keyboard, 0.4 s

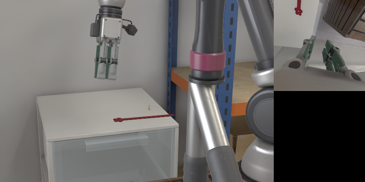R -86 326 1202, -9 96 -25, 27 -22 -94, 34. Camera 503, 0 30 95, 100 0 0

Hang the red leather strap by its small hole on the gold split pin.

> d6 f25 w31 i7 q1 l14
